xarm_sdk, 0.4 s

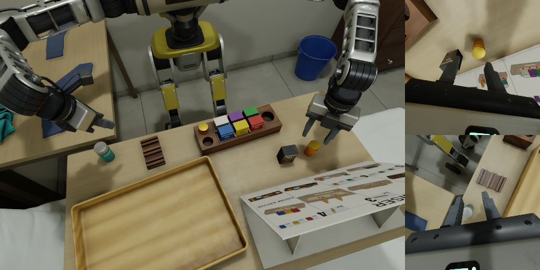R 405 -284 978, -28 32 -91, 75 67 0, 37. L 536 287 882, 13 -11 -99, 64 77 -1, 50. Base. Camera 805 -78 1471, -51 7 -86, 21 98 -5
right.set_servo_cartesian([405.2, -284.4, 977.7, -179.8, -25.2, 131.7])
right.set_gripper_position(288)
left.set_servo_cartesian([535.9, 286.9, 882.3, -179.6, 9.8, 140.2])
left.set_gripper_position(385)
base.move(0.0, 0.0, 0.0)

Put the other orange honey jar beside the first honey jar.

right.set_servo_cartesian([404.8, -284.2, 978.0, -179.8, -25.2, 131.7])
left.set_servo_cartesian([541.6, 298.8, 867.7, -180.0, 10.2, 141.1])
base.move(-0.1, 0.0, 0.0)
